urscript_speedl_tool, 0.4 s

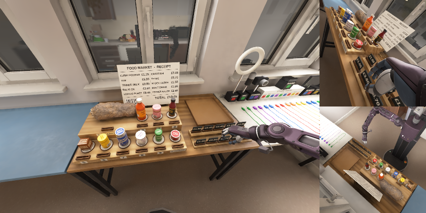R 347 488 305, -12 99 5, -64 -12 76, 21, tips 13 23 104, 20 56 105, 5 56 105, -9 34 55, -18 32 50. Base. Head -8 40. Camera 612, 0 65 76, 100 0 0

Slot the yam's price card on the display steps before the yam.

speedl(in_tool([-0.127, -0.019, 0.005, -0.04, 0.12, 0.67]), a=5)
rq_move(191)
set_thumb([0.000, 0.000, 0.000])
set_index([0.000, 0.000, 0.000])
set_middle([0.000, 0.000, 0.000])
set_ring([0.000, 0.000, 0.000])
set_little([0.000, 0.000, 0.000])
set_base([0.000, 0.000, 0.000])
set_head([0.00, 0.00])
